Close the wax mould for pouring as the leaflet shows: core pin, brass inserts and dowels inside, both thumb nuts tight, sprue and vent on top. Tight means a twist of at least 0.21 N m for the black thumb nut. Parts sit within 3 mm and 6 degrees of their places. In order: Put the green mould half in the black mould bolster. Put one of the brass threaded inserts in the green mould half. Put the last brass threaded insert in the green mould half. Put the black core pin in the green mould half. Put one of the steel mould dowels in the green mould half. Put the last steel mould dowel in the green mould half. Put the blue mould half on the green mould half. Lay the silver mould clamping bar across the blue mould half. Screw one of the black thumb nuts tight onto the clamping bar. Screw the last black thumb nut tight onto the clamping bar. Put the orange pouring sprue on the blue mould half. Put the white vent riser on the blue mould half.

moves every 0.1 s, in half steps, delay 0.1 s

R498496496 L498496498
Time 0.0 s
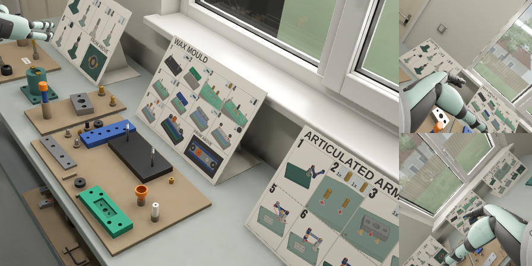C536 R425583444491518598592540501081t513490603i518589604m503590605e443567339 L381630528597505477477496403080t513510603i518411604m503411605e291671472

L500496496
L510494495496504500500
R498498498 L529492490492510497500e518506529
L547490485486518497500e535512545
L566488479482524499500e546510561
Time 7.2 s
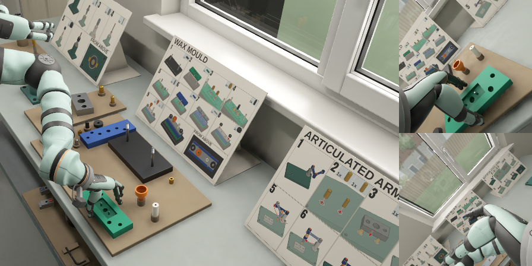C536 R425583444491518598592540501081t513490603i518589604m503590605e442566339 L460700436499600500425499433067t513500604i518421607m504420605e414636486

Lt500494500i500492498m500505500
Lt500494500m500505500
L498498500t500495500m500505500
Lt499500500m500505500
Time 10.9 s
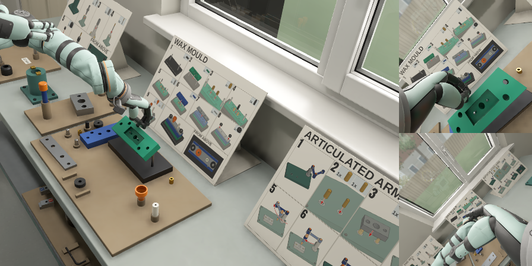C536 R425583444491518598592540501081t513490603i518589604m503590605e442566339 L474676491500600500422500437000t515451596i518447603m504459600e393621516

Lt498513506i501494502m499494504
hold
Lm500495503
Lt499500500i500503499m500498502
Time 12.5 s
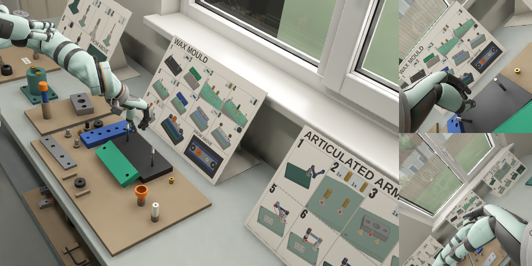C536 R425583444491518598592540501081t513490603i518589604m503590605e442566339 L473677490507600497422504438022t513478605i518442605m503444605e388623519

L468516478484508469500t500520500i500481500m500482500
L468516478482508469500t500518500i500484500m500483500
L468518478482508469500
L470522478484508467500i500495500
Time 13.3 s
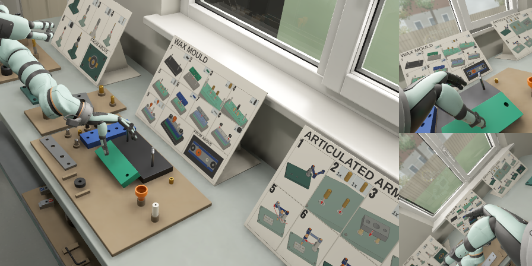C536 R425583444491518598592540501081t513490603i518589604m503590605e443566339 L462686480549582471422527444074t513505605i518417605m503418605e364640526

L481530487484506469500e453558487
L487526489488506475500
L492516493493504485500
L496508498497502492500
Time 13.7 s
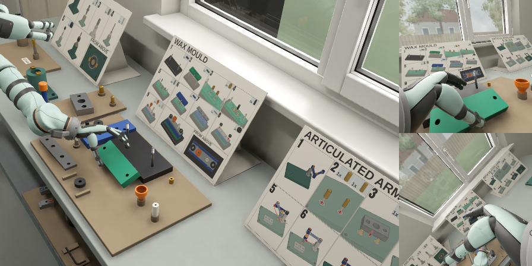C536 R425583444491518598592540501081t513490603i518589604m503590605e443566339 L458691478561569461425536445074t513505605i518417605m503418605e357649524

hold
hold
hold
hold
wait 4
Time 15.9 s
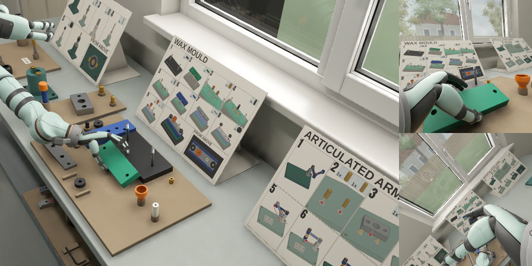C536 R425583444491518598592540501081t513490603i518589604m503590605e443566339 L460697479564566459426538445056t513493605i517427606m503423605e356654521

L502506502t499509499i500494499
Lt500505499
L500498498i500499500
Lt500501500
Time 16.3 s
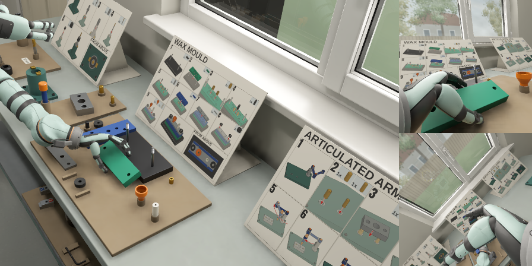C536 R425583444491518598592540501081t513490603i518589604m503590605e443566339 L460698479564566460426539445065t513499605i518421606m503422605e356655520

hold
Lt500497500i500503500m500503500
Lt500496500i500504500m500505500
L498496498
Lt500496500i500504500m500505500
Lt500496500i500504500m500505500
Lt500496500i500504500m500505500
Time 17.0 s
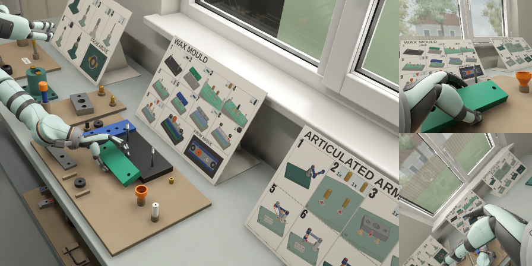C536 R425583444491518598592540501081t513490603i518589604m503590605e443566339 L460698479564566460426539445056t513495605i518426606m503427605e355655520

Lt500496500i500504500m501500500
Lt500494500i500503500m500502500
Lt501480498i500512499m500507499
Lt502467493i500520497m500512497
Lt502463491i499523496m500514497
L498494498t503462490i499525496m500515497
L498488498
L498478496504502502500i500525495m501515497
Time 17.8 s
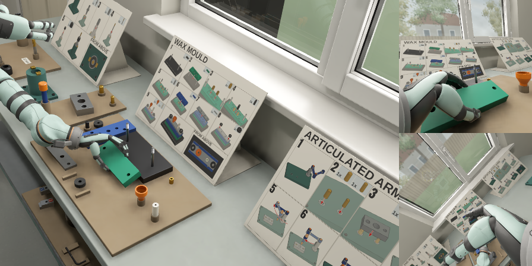C536 R425583444491518598592540501081t513490603i518589604m503590605e443566339 L460698479564566460426539445050t513492605i517430605m503429605e355655520

L498468494510502505500t503462489i500524495
L499460488519502509500
L501456484527504514500
L499458484531504518500
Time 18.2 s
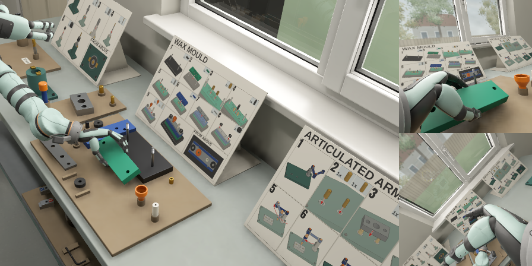C536 R425583444491518598592540501081t513490603i518589604m503590605e443566339 L460692478560573466423540450049t513492605i518430605m504430605e360647524

L499460484531504518500
L499464482531504518500
L499464482531504518500
L497466482531504518500e548464495
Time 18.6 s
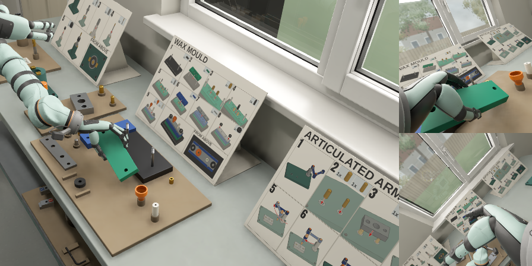C536 R425583444491518598592540501081t513490603i518589604m503590605e443566339 L460685475548586483416539462049t513492605i518430605m504430605e369639525

L497470482533506518500
L499474480533506518500
L499476480533504518500
L499478480531504518500
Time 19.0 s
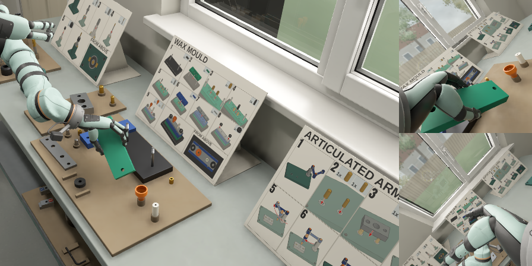C536 R425583444491518598592540501081t513490603i518589604m503590605e443566339 L459680473537593501411536473049t513492605i518430605m504430605e376634523

L499482482531504518500
L499486482531504518500
L499490482531504518500e550490470
L499494482533504518500e550490468
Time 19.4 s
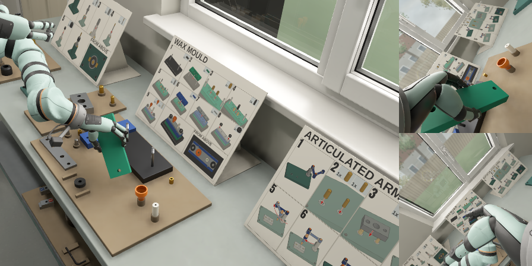C536 R425583444491518598592540501081t513490603i518589604m503590605e442566339 L459677469522594525405527485049t513492605i518430605m504430605e389632517

L499496482533504518500
L497500482531504518500
L497504482531504516500
L499506482531504516500
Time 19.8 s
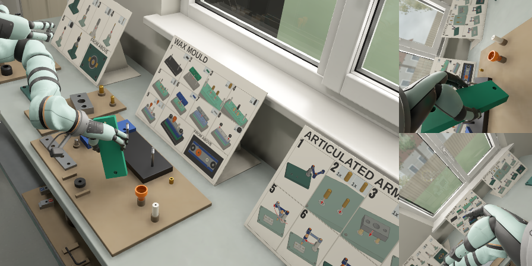C536 R425583444491518598592540501081t513490603i518589604m503590605e442566339 L459677467512589544402517492049t513492605i518430605m504430605e396631511

L499510482531504518500
L497512484531502516500
L497512486527502514500
L497506490517502509500
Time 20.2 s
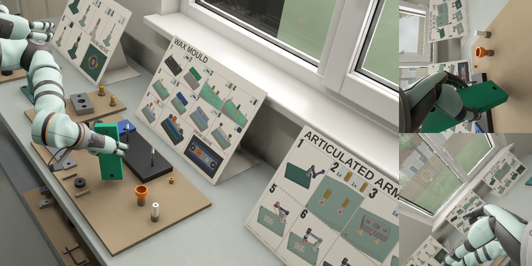C536 R425583444491518598592540501081t513490603i518589604m503590605e442566339 L458680464502577564400505497049t513492605i518430605m504430605e404634503

L496502494510502507500
hold
hold
hold
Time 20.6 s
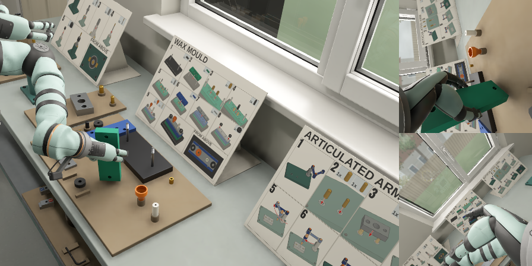C536 R425583444491518598592540501081t513490603i518589604m503590605e442566339 L458681463499571571400500499049t513492605i518430605m504430605e406635499

hold
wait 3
L498500500
L498502498500500502500
L498504498498500504500
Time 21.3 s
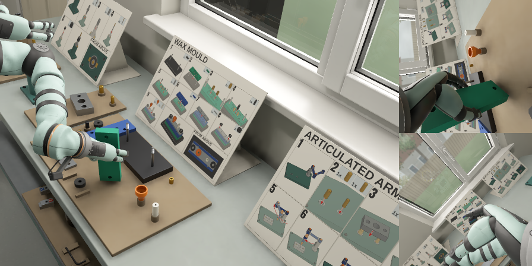C536 R425583444491518598592540501081t513490603i518589604m503590605e442566339 L458682463499571570400499499049t513492605i518430605m504430605e406635499

L498506498498498504500
L498506500
L498504500
hold
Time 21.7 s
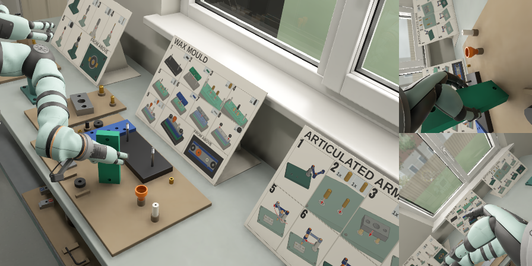C536 R425583444491518598592540501081t513490603i518589604m503590605e442566339 L458684463497572570400497498049t513492605i518430605m504430605e406636499

L498498498e502494498
L498498498e502492500
hold
hold
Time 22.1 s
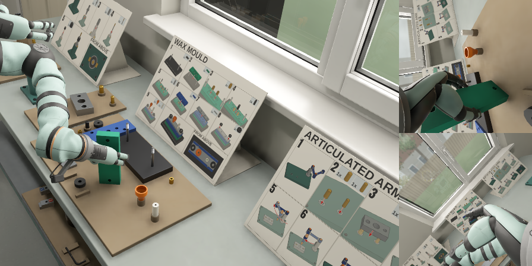C536 R425583444491518598592540501081t513490603i518589604m503590605e442566339 L458684463497572570400497498049t513492605i518430605m504430605e407635498

hold
hold
L496498500t504462489m500515497
L496500500
hold
hold
L498500500
hold
L498496500
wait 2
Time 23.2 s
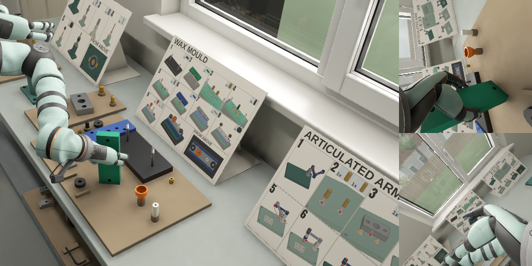C536 R425583444491518598592540501081t513490603i518589604m503590605e443566339 L458684463497572570400497498049t513492605i518430605m503430605e407635498

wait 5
Lt503464490i499523495m500514497
Lt501482498i500511499m500507499
Lt500501500i501500500m500500501
Li500499500m500499500
Lt500501500i500498500m500498500
Lt500501500i500498500m500498500
Lt500502500i500497500m500497500
Lt500509499i500492500m500492500
Lt500512500i500487500m500487500
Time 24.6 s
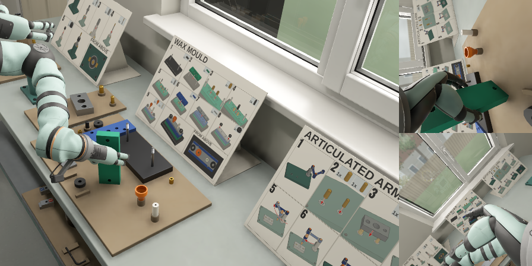C536 R425583444491518598592540501081t513490603i518589604m503590605e442566339 L458684463497572570400497498060t513497605i518424605m503425606e407635498

Lt500511499i500490500m500488499
Lm500494500
Lt500501500
Lm500501500
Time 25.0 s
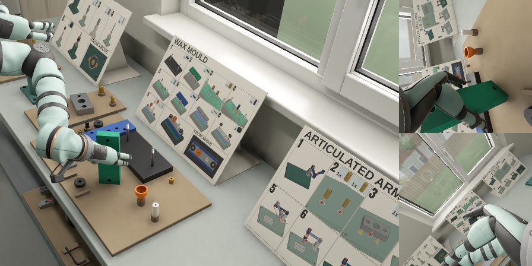C536 R425583444491518598592540501081t513490603i518589604m503590605e442566339 L458684463497572570400497498080t513507604i518414605m503414605e407635498

hold
hold
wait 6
L498494500498500500500
L498492500496500500500
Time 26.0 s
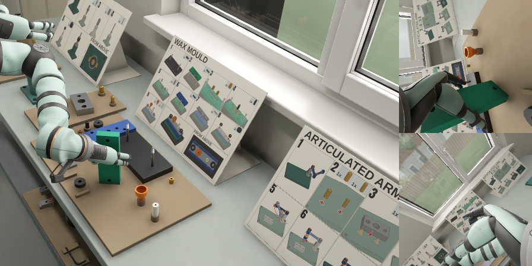C536 R425583444491518598592540501081t513490603i518589604m503590605e442566339 L458684463497572569400497498080t513507604i518414605m503415605e406635499

L498480500488500499500
L496464502480500501500
L496456502472500500500
L498454504468500500500
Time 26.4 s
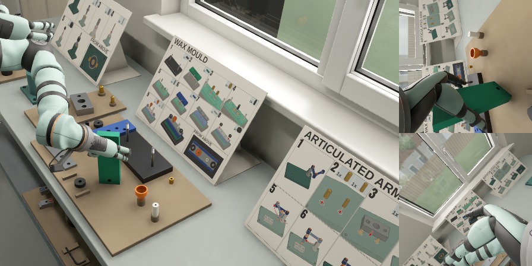C536 R425583444491518598592540501081t513490603i518589604m503590605e443566339 L458678463497581558400497499080t513507604i518414605m503415605e404631504

L500456504466500500500
L500462504466500500500
L498470506464498499500
L498478506464498497500
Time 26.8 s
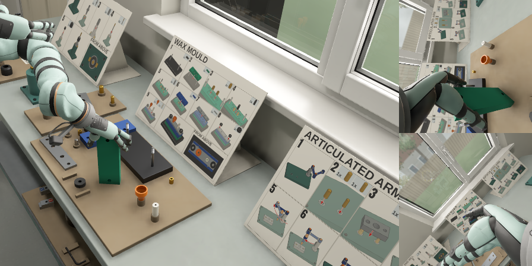C536 R425583444491518598592540501081t513490603i518589604m503590605e443566339 L458672463497592538400497499080t513507604i518414605m503415605e399628510

L498484506464500497500
L498488506464500499500
L498492506464500499500
L500494504466498500500
